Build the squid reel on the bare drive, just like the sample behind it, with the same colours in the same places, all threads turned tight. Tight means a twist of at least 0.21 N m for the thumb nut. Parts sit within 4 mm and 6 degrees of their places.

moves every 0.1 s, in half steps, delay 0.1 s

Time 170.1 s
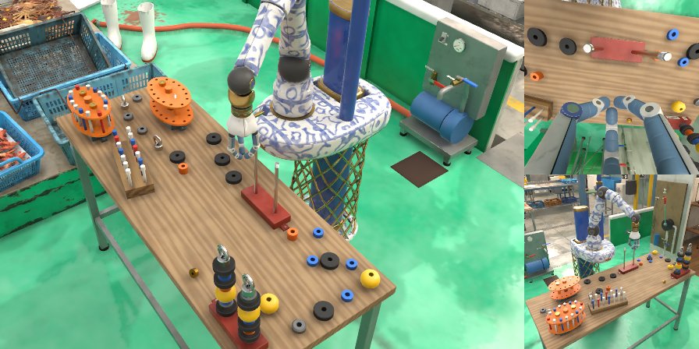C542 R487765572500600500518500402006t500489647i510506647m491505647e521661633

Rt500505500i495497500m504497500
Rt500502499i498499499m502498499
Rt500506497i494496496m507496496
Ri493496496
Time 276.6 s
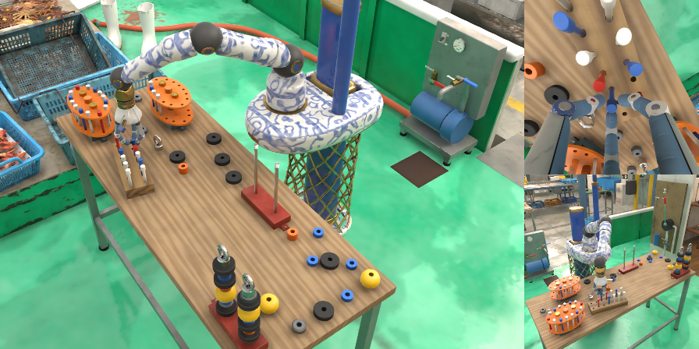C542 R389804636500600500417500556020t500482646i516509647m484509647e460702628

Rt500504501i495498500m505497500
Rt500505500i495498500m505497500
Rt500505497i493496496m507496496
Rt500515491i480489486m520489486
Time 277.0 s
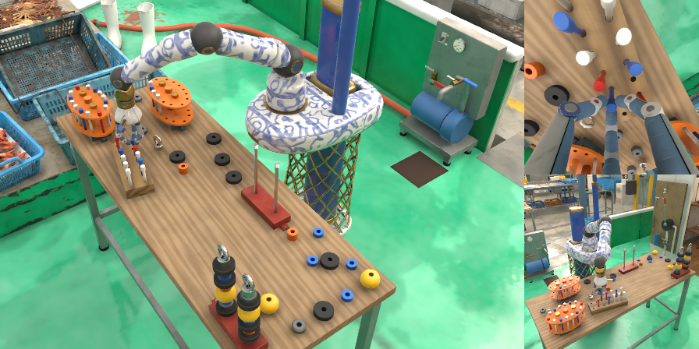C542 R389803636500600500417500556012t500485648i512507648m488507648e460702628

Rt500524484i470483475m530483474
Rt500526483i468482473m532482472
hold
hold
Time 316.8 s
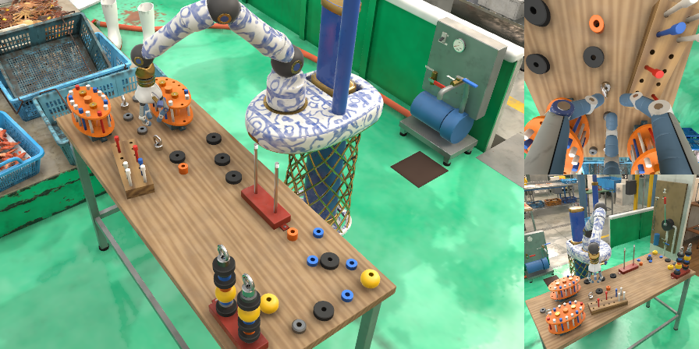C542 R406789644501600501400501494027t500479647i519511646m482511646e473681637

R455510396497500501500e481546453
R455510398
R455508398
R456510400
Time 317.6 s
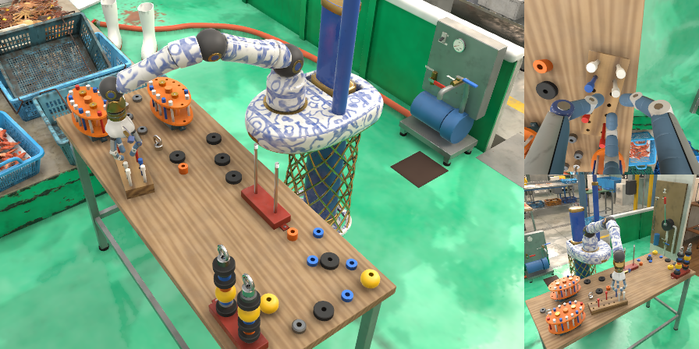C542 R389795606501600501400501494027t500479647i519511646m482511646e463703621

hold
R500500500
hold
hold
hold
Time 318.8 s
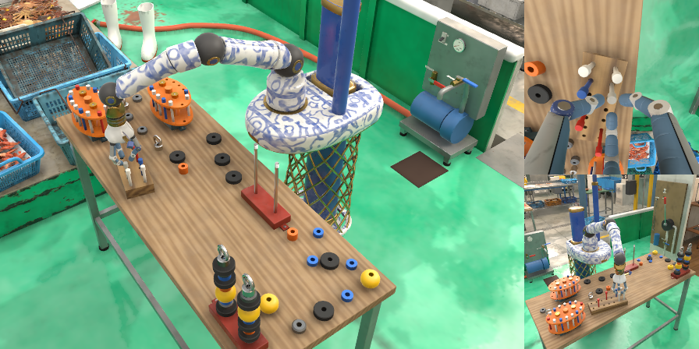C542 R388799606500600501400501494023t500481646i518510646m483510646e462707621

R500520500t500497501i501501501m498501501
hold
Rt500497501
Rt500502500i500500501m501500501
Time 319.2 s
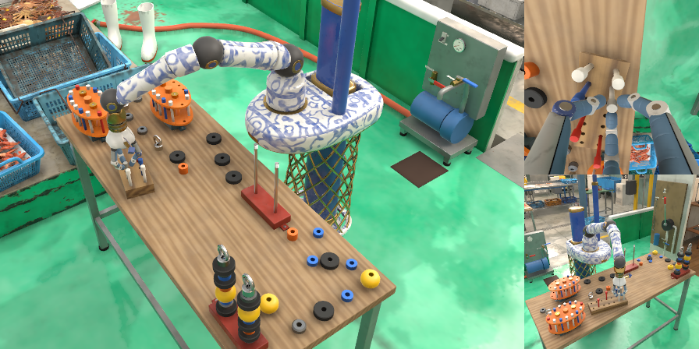C542 R388804606501600501400501494021t500481646i516509646m484509646e461709620

Rt500505500i497498501m503498501
hold
Rt500505500i496497500m504497500
Rt500505500i495497500m505497500
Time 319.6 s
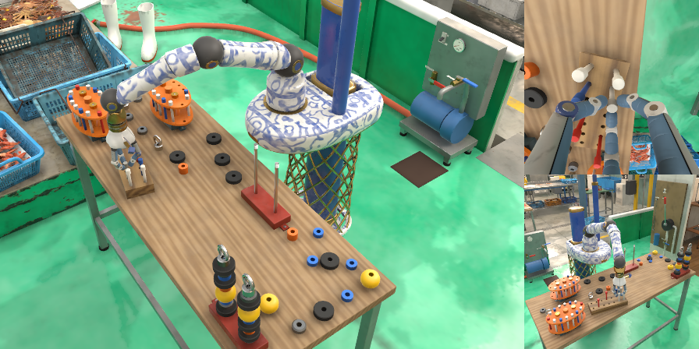C542 R388804606500600501400500494016t500485646i514509647m486508647e461709620

Rt500505500i495497500m505497500
Rt500504498i493496497m507496497
Rt500514492i481489487m519489487
Rt500523484i470483475m530483475
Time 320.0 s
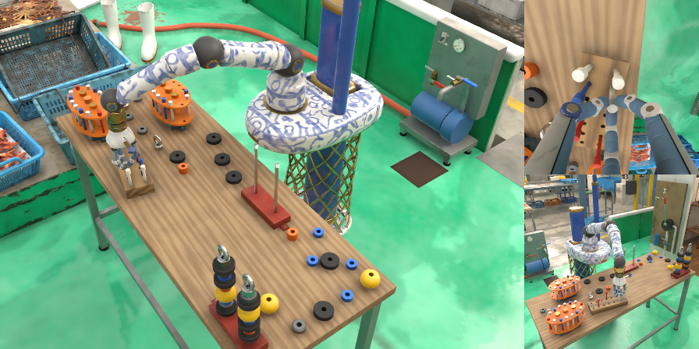C542 R388804606500600501400500494011t500487647i512507648m488507648e461709620

Rt500526482i468482472m532482472
Rt500525483i469482473m531483473
Rt500524484
hold
Rm531483474
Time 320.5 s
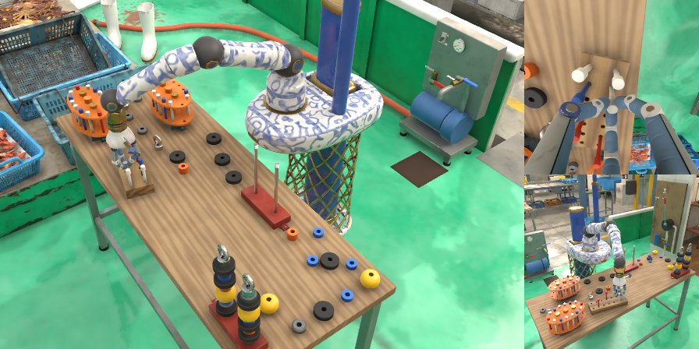C542 R388804606500600500400500494008t500489645i511507646m489506646e461709620

hold
R499496502
R500482500
R502462501
R502436505
R503416512
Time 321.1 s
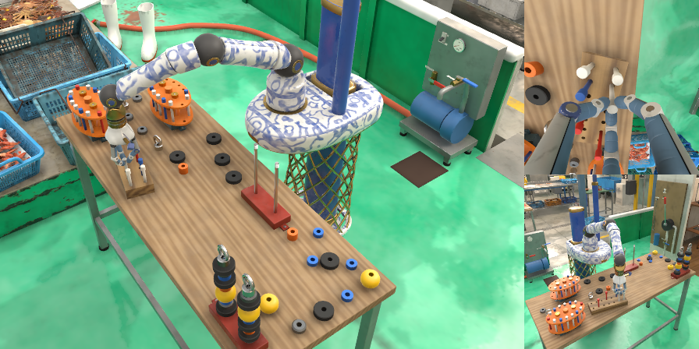C542 R388798606500600500400500494008t500489645i511507646m489506646e462707621

R512410533e526446516
R521416557e532436522
R529430575499502497500e532434531
R532444588
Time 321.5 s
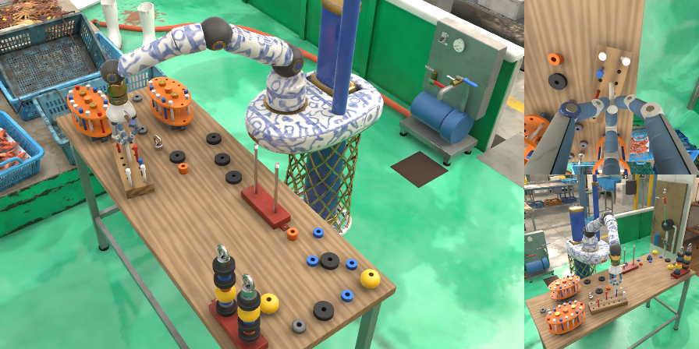C542 R392781614500600500400500494008t500489645i511507646m489506646e467695624

R533458595501502498500
R534466597
R538472599502502501500
R536476603
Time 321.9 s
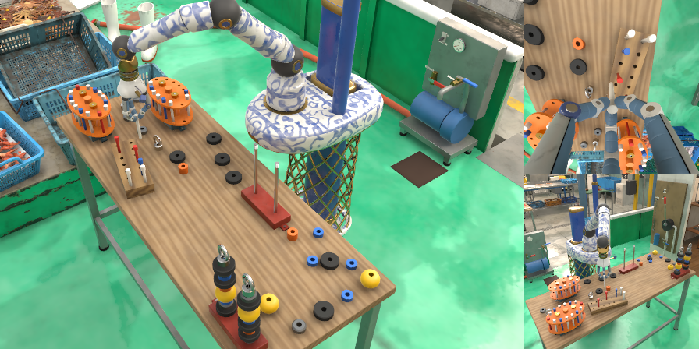C542 R399772634501600499400501495008t500489645i511507646m489506646e473683632

R539480602501502498500
R537482601
R537484601501502498500
R538484604
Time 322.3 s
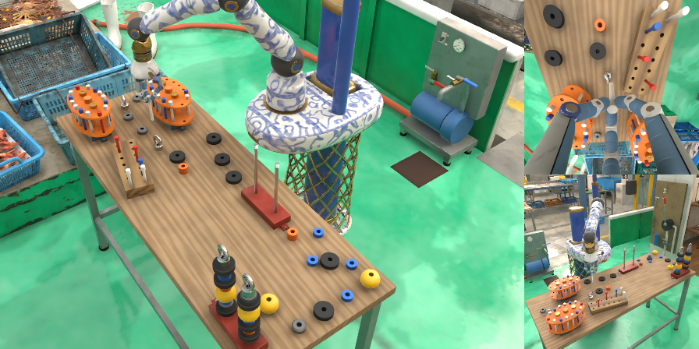C542 R407768654500600499400500496008t500489645i511507646m489506646e479674642

R538486604503502499500
R537486601
R537488601e513486532
R539488602501502498500e511490531
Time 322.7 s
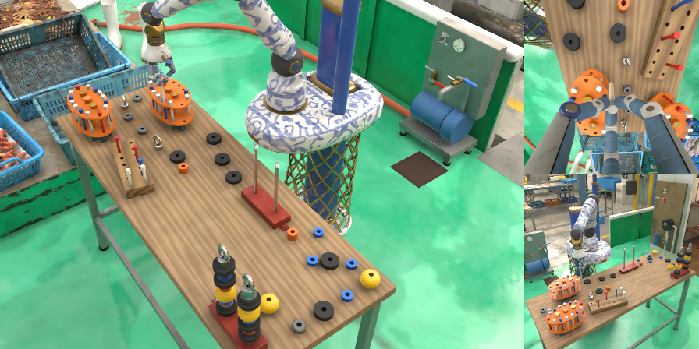C542 R415766676501600500400501497008t500489645i511507646m489506646e483669651

R537490601e508492532
R537492601e505494535
R536496598502502501500e501496533
R535500591e496498529
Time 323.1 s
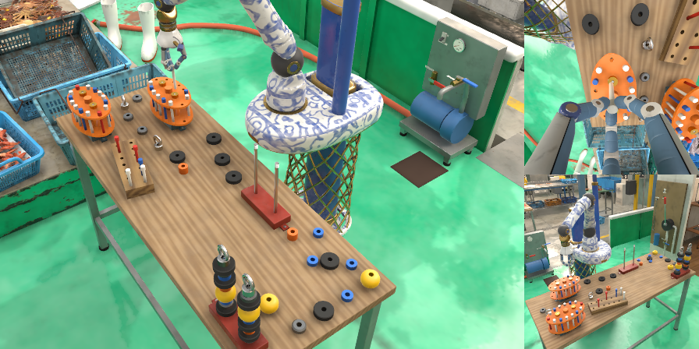C542 R423764697501600499400501498008t500489645i511507646m489506646e485667658

R524510565
R514520539501502498500
R506518516t500523485i469481473m532484474
hold
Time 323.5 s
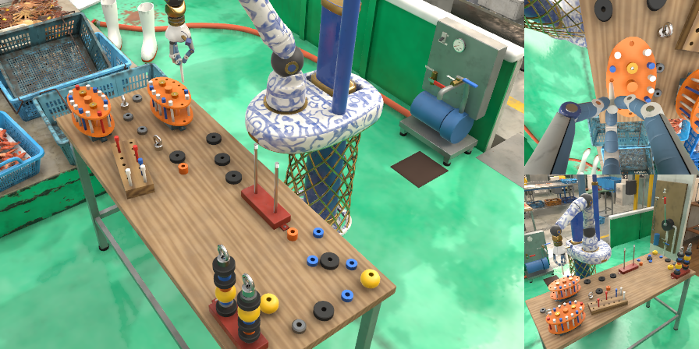C542 R428767708501600499400501500008t500489645i511507646m489506646e483667663

hold
hold
hold
R499514497502500501500
R497528497503500503500
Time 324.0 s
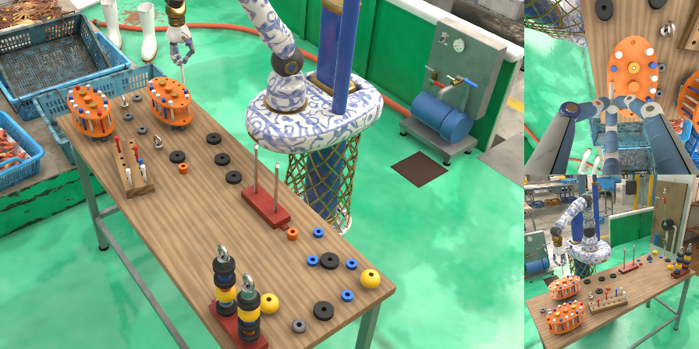C542 R428767709501600500400501500008t500489646i511506646m489506646e483668663

R497536497503500503500
R499538497
R501544498
R502554501
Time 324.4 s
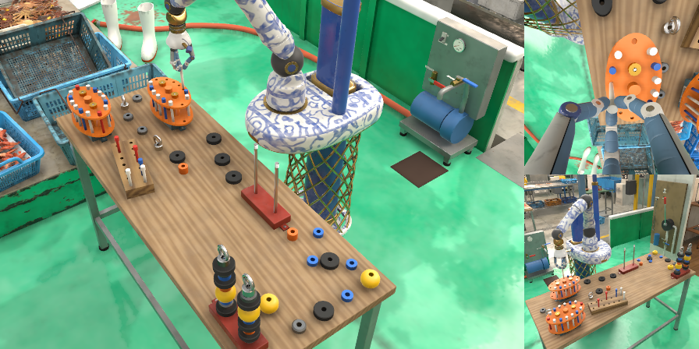C542 R427774708499600501400499500008t500489646i511506646m489506646e480669663

R502564501
R501568503
R500558500
R502544501
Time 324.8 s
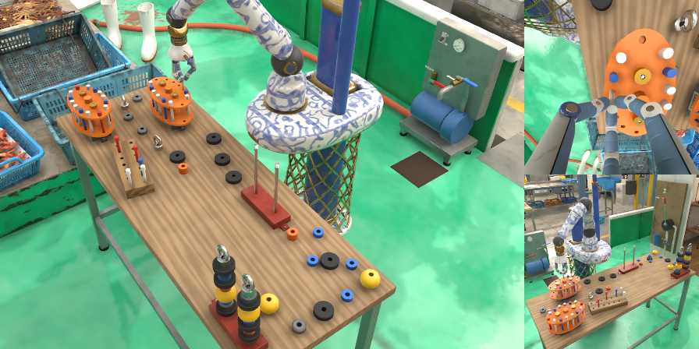C542 R427787708500600501400500500008t500489646i511506646m489506646e474674664

R502532501
R502524501t500518490i475485481m525487482
R500514500t500506497i491494495m509495495
Rt500499500i501500500m499500500
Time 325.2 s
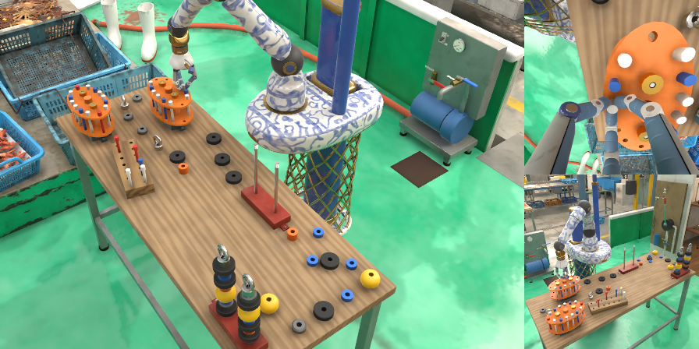C542 R427794708499600501400499499009t500489646i512507646m489506646e470677665

Rt500499500i501501500m499501500
Rt500499500i501501500m499501500
Rt500498499i502501500m499501499
Rt500494499i505503500m495503499
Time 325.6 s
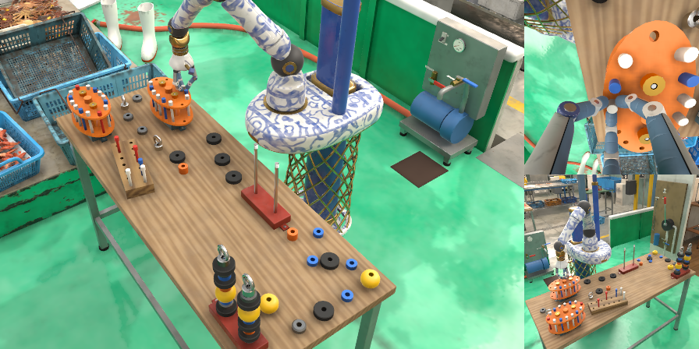C542 R427795708499600501400499500013t500486646i513507646m487507647e469677665

R500500500t500492500i507504500m494504500
Rt500495501i507504500m495503500
Ri506504501m498502501
hold
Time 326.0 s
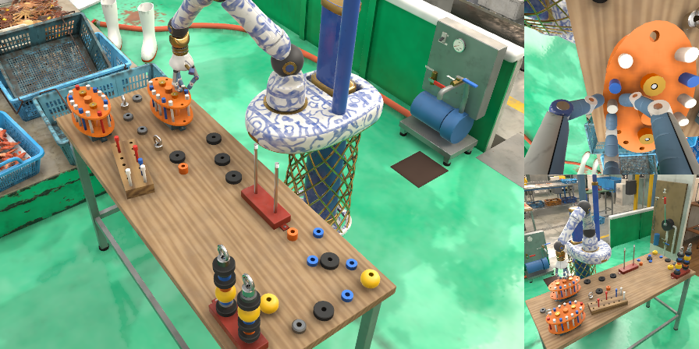C542 R427795708499600501400499499027t500479646i519511646m481511646e469677665

hold
R500480500i501501501
R498460495
R490446472i498499500
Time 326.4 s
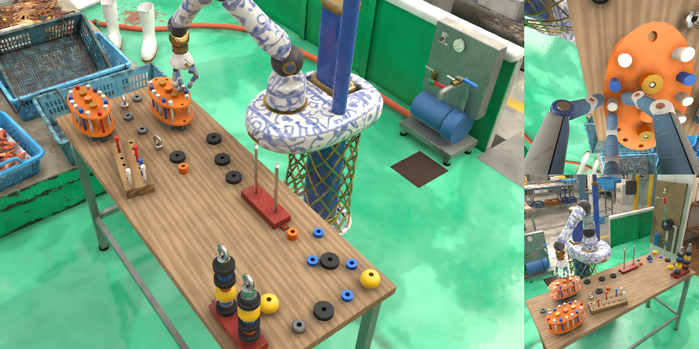C542 R427792708499600501400499499029t500479646i521513647m481511647e470676665

R482448445
R474470415
R468496397i498499500e506504446
R464510391499500497500i499499500
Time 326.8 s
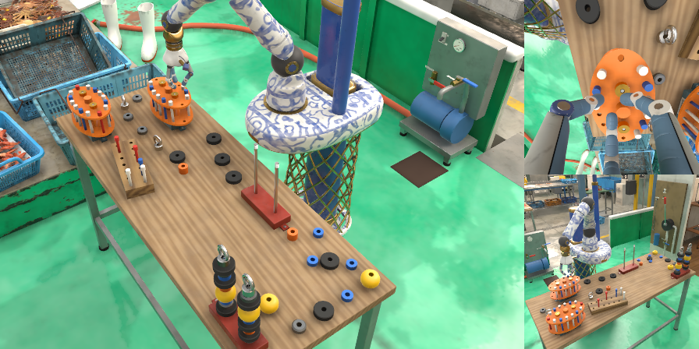C542 R423784695499600501400499500027t500479647i520511647m481511647e476672659

R465512389
R464510391498498499500
R467510390
R465508389
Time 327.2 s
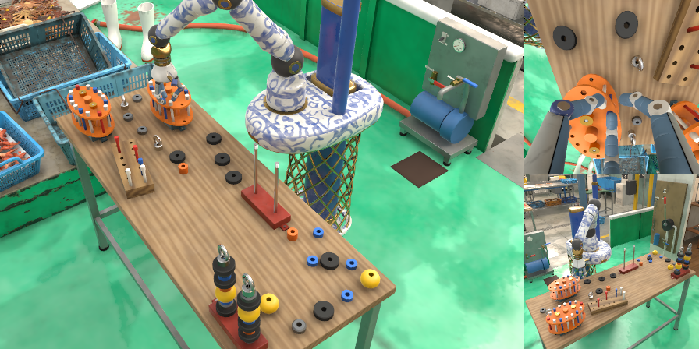C542 R416786672501600501400501499027t500479647i519511647m481511647e475675648

R467508390497500501500
R467508390
R467510390
R465510389
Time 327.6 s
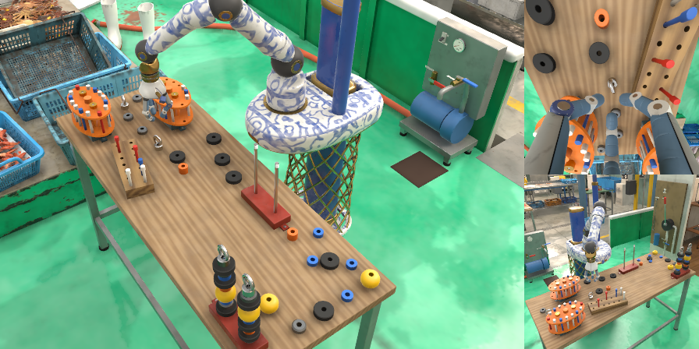C542 R409788650501600501400501499027t500479647i519511647m481511647e474679638

R467508390e490538448
R466508392
R466508392
R467510390
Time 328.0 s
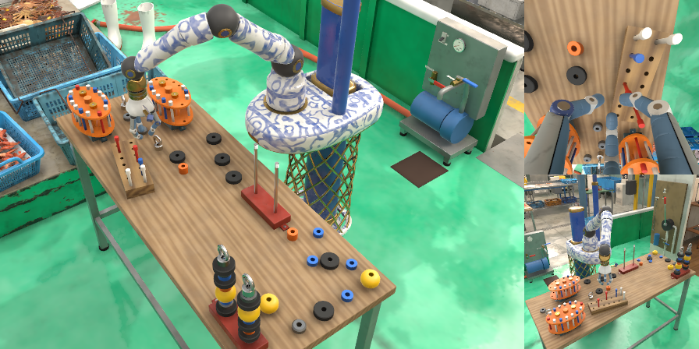C542 R402790627501600501400501499027t500479647i519511647m481511647e472687627

R466510392498498499500
R468510393
R470514402
R480520430
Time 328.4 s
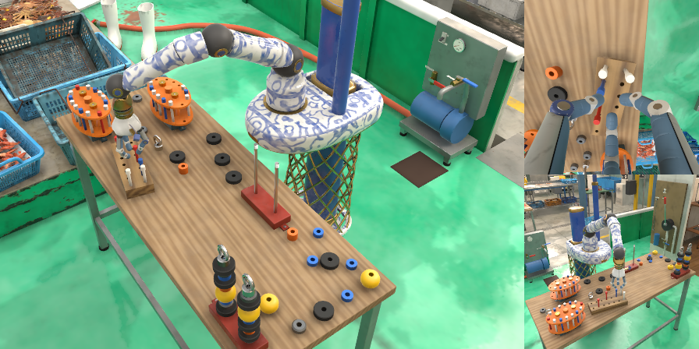C542 R394792605501600501400501498027t500479647i519511647m481511647e468698619

R487526460
R494518484
R497508497
hold
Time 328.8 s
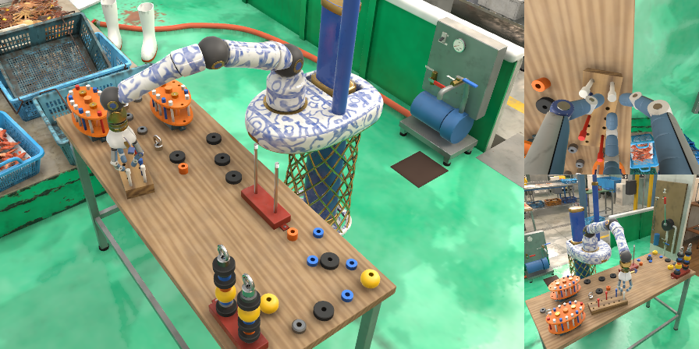C542 R392796597501600501400501498027t500479647i519511647m481511647e465707616

hold
hold
hold
R499514502t500502499i496498498m504498498
R499528502t500506498i492496497m508495497
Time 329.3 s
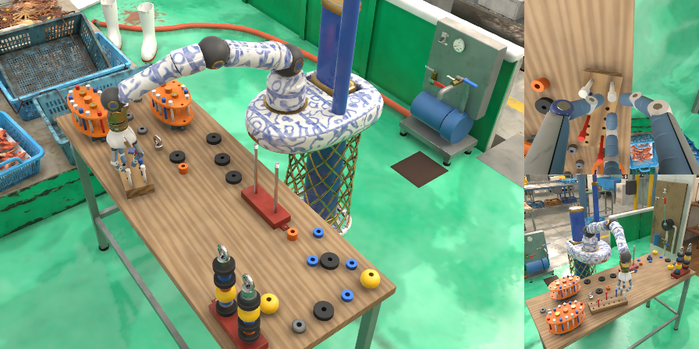C542 R392796597501600501400501498027t500479647i519511647m481511647e465707616

R499536502t500501500i498499499m503498499
R500532500t500503499i496497498m504497498
R500520500t500497502i503502502m496502502
R500508500t500498501i503502502
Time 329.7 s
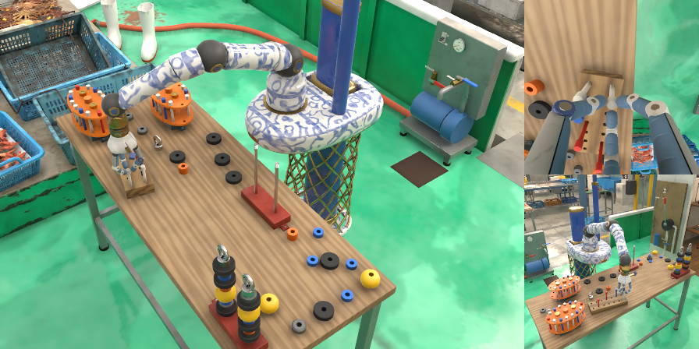C542 R392802597501600501400501498017t500482646i514508645m486508645e464710616

hold
Rt500503500i499499501m501499501
Rt500505500i496497500m504497500
Rt500505500m505497500
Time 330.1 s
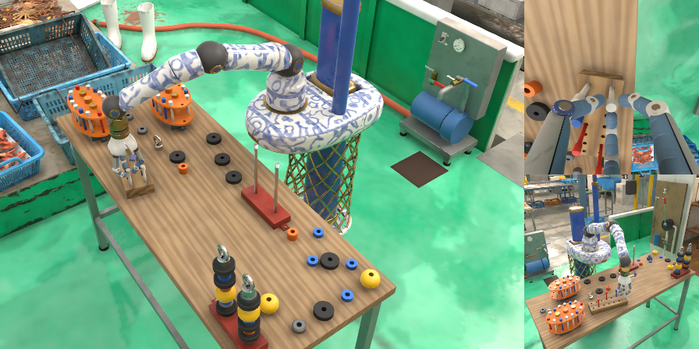C542 R392804597501600501400501498022t500481647i517510647m483510647e464710616

Rt500505500i495497500m505497500
Rt500505500i495498500m505497500
Rt500504498i494497497m507497497
Rt500514492i482489487m519489487
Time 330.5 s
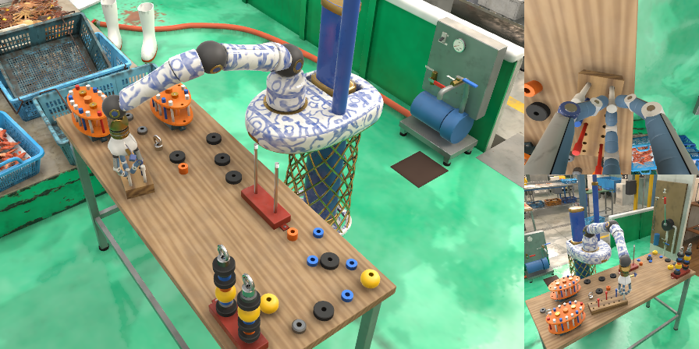C542 R392803597501600501400501498013t500486647i513507648m487507648e464710616

Rt500523485i471483476m530483475
Rt500526483i468482473m532482472
Ri469483474m531482473
Rt500524484
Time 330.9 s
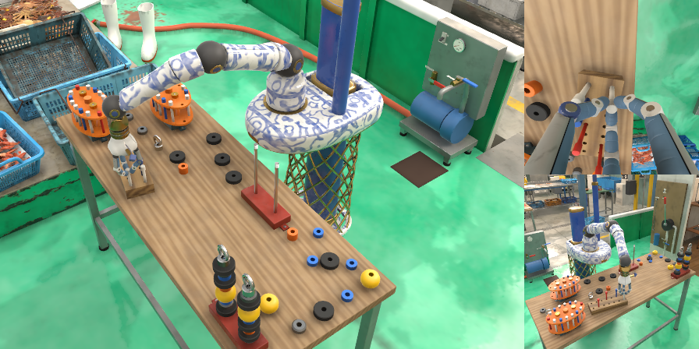C542 R392804597501600501400501498009t500488646i511506646m489506646e464710616

hold
hold
R500482500
R500460500
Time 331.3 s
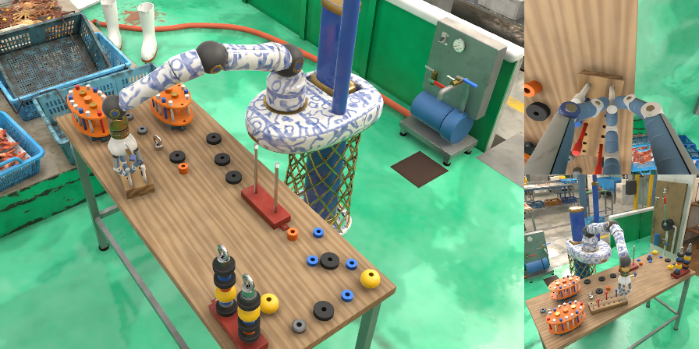C542 R392804597501600501400501498009t500488645i511506646m489506646e464710616

R503432503
R504412511e520456509
R507404529500498500500e523446517
R511410550498496499500e526438526
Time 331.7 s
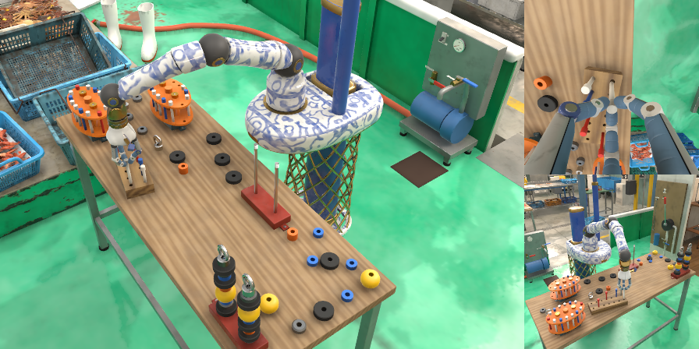C542 R392791598501600501400501498009t500488645i511506646m489506646e466704617

R517426577498494499500
R521444592500492500500
R525460600503492499500
R526470602503492499500
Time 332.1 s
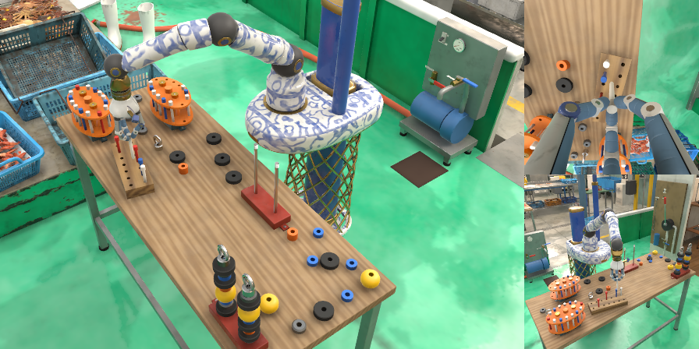C542 R395775612500600499400500494009t500488645i511506646m489506646e472690624

R527478605501490498500
R528482608500490500500
R528484608501492498500
R526484607503492499500
